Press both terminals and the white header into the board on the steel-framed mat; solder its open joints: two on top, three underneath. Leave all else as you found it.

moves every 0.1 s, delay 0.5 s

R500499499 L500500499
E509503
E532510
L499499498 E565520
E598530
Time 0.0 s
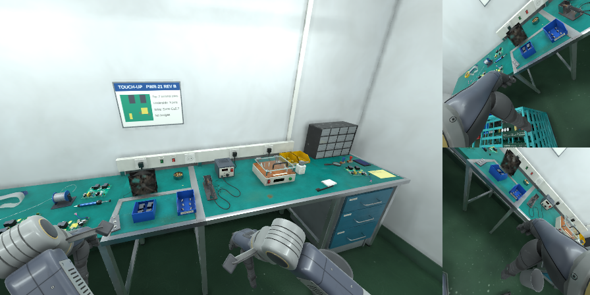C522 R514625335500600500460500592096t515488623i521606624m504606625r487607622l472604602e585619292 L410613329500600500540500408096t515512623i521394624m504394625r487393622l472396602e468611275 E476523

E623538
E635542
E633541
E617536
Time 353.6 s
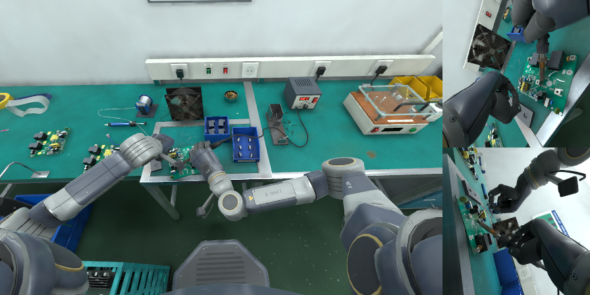C554 R482630340499555583429441538010t519536624i522562625m502559625r488557621l472558609e578602301 L444639342469595507468496405000t517458607i519449608m506456565r490458557l479459552e389602268 E498554

hold
hold
hold
hold
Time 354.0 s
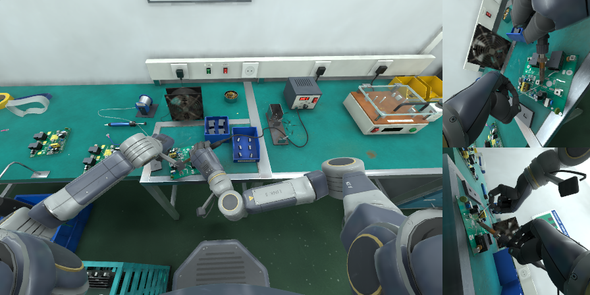C554 R482630340499555583429441538010t519536624i522562625m502559625r488557621l472558609e578602301 L444639342469595507468496405000t517458607i519449608m506456565r490458557l479459552e389602268 E498554

hold
hold
L498496500
L496492500
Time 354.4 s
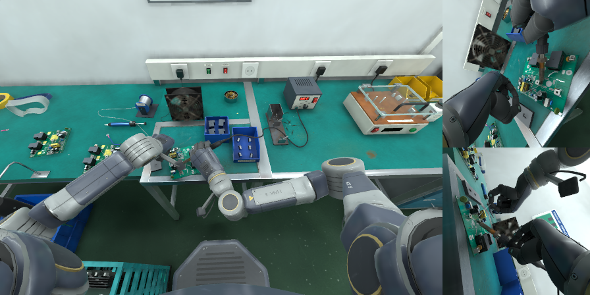C554 R482630340499555583429441538010t519536624i522562625m502559625r488557621l472558609e578602301 L444639342469595507468496405000t517458607i519449608m506456565r490458557l479459552e389602268 E498554

L496492500
L497494500
L499496499
L500498499
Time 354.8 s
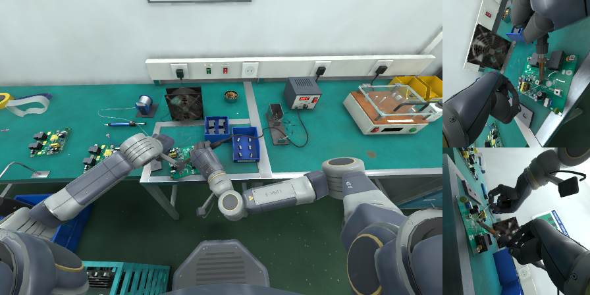C554 R482630340499555583429441538010t519536624i522562625m502559625r488557621l472558609e578602301 L444639342469595507468496405000t517458607i519449608m506456565r490458557l479459552e389602268 E498554

R501497499
R502494499
R504492500
R506493500
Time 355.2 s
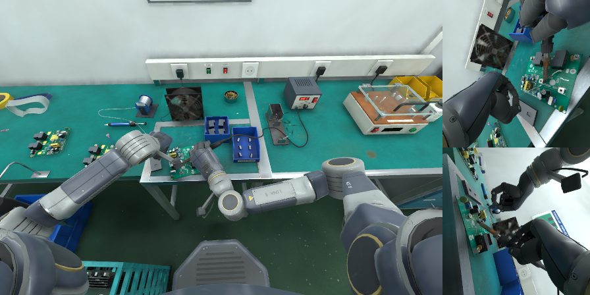C554 R482630340499555583429441538010t519536624i522562625m502559625r488557621l472558609e578602301 L442636343469595507468496405000t517458607i519449608m506456565r490458557l479459552e388601268 E498554

R504496499
hold
hold
hold
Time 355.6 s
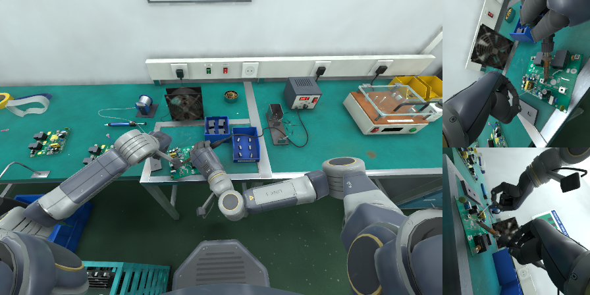C554 R482628340499555583429442538010t519536624i522562625m502559625r488557621l472558609e579601301 L442636343469595507468496405000t517458607i519449608m506456565r490458557l479459552e388601268 E498554

R501499499
Ri498475489m503480489
hold
hold
Ri503476490r501494497
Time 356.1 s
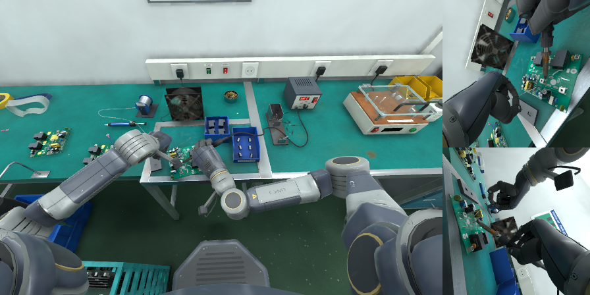C554 R484627340499555583429442538010t519536624i522562625m502559625r488557621l472558609e580601301 L442636343469595507468496405000t517458607i519449608m506456565r490458557l479459552e388601268 E498554

hold
hold
Rr500496498
hold
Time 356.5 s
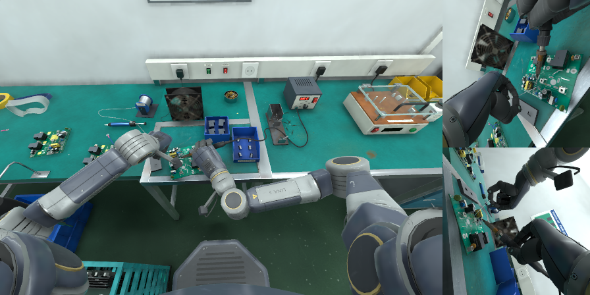C554 R484627340499555583429442538009t519536623i516562624m503558625r488553620l472558609e580601301 L442636343469595507468496405000t517458607i519449608m506456565r490458557l479459552e388601268 E498554

hold
hold
hold
hold
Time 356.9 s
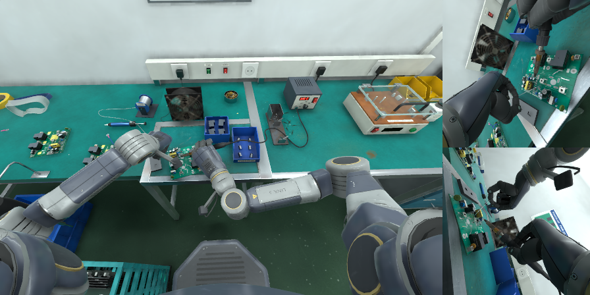C554 R484627340499555583429442538009t519536623i516562624m503558625r489553620l472558609e580600301 L442636343469595507468496405000t517458607i519449608m506456565r490458557l479459552e388601268 E498554

hold
R500498500499498499500 L501500499
R500497501497496498500 L501501498
R500497502495496498500i504475489r501496499
R500497501495495498500
R499497501495495497500
R499497501495495497500t496545470i499476489m501481489r500492497
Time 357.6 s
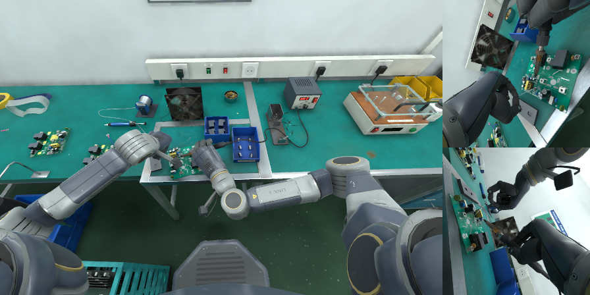C554 R484627340499556583428442538009t519536623i516562624m503558625r488553620l472558609e580600301 L442636343469595507468496405000t517458607i519449608m506456565r490458557l479459552e388601268 E498554

R500497501496496498500
R500499501497497499500i498478490m500481490r501491496
R500503500498498499500m499482490r501491496e501492504
R501505500499499499500e500496502
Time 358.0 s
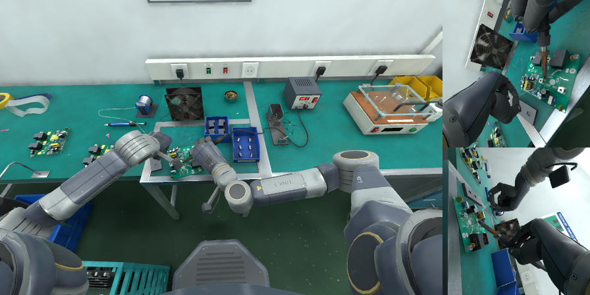C554 R483626341495562578423448537010t518535624i522561625m504559626r489557622l472558609e583595303 L442636342469595507468496405000t517458607i519449608m506456565r490458557l479459552e388601267 E498554

R500507499e500501500
R500507499
hold
hold
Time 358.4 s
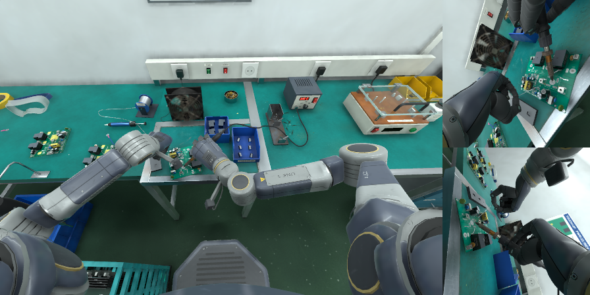C554 R483626342493566575420452536010t517535624i518561624m507559626r488557622l472558609e585591305 L442636342469595507468496405000t517458607i519449608m506456565r490458557l479459552e388601267 E498554

R501500499
hold
hold
hold
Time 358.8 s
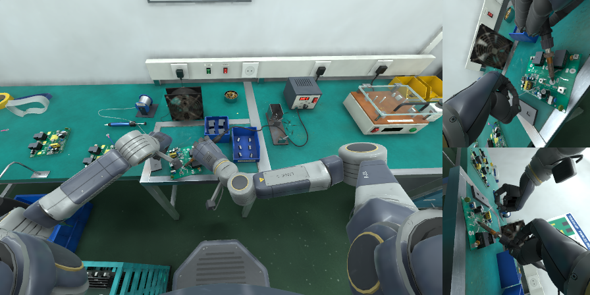C554 R483629342493567574420452536010t516535624i518561624m507560626r488556622l472558609e584591305 L442636342469595507468496405000t517458607i519449608m506456565r490458557l479459552e388601267 E498554

hold
R500491499
R500483499
R500482499
R500486499
R501491499
R501495499
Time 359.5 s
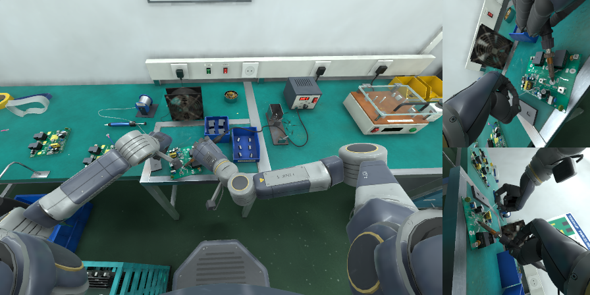C554 R483629342493567574420452536010t516535624i518561624m507560626r488556622l472558609e585591304 L442636342469595507468496405000t517458607i519449608m506456565r490458557l479459552e388601267 E498554

hold
Rm498481489r501491496
hold
hold
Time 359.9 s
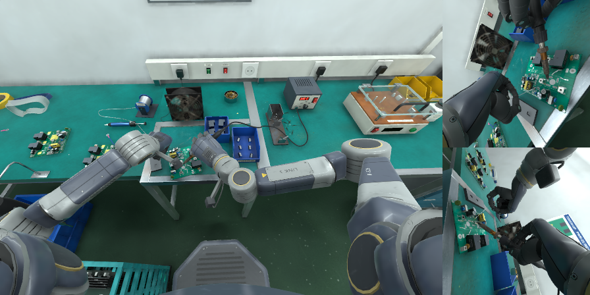C554 R483622341493567574420452536010t516535624i518561624m507560626r488556622l472558609e585589306 L442636342469595507468496405000t517458607i519449608m506456565r490458557l479459552e388601267 E498554

hold
R498503502
R496506504 L501499499
R495507505
